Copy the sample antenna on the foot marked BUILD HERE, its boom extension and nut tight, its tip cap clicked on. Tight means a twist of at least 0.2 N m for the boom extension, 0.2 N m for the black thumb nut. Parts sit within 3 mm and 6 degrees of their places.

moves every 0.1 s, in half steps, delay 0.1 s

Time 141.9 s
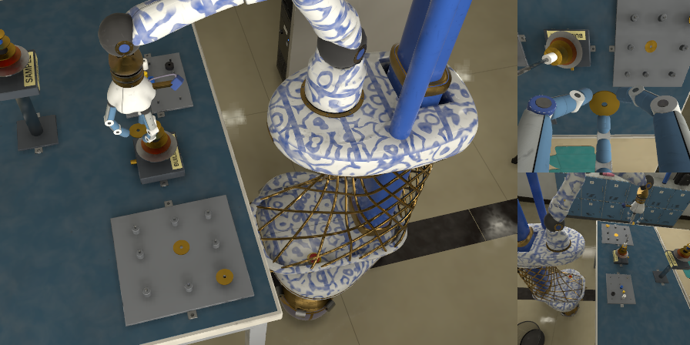C555 R449737451499600499475499403034t500476647i522513646m478512647e525659477

R506466594
R506478583
R503492564
R501504539
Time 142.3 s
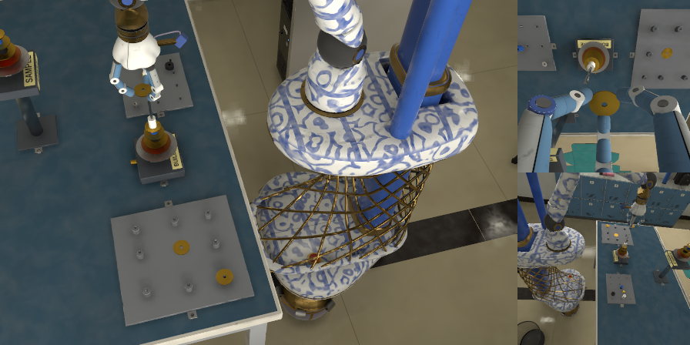C555 R450730471500600499475499403034t500476647i522513646m478512647e529653486

R499506517
R500502504
hold
Ri496497498m505499498
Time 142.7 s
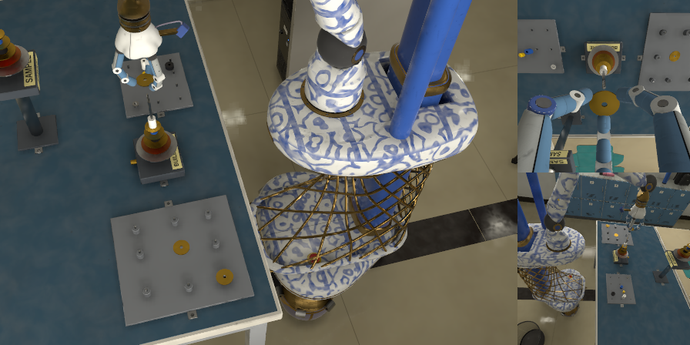C555 R450730477500600500475500403034t500476647i522513646m478512647e530653488

R500502500
R500516500
R500530500
R498538499
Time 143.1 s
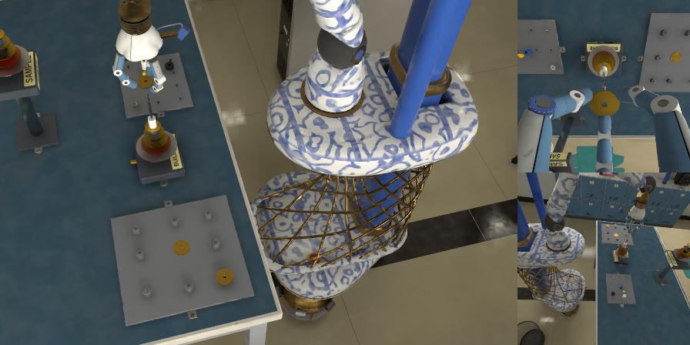C555 R450733477500600500475500403034t500476647i523513646m479513646e529653488

R500538500
R500530500
R499520502m504497499
R499514502
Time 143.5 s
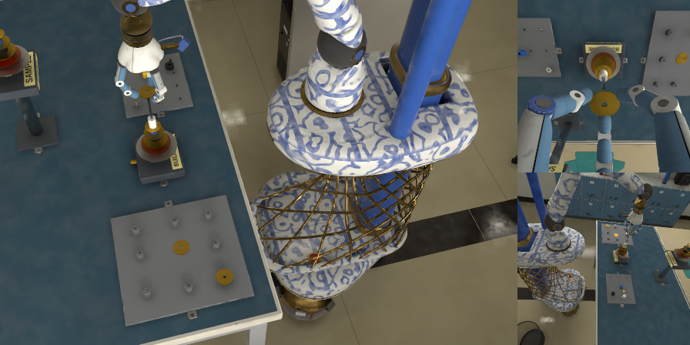C555 R450740476500600500475500403034t500476647i523513646m479513646e528654487

R500510500
R500506500
hold
hold
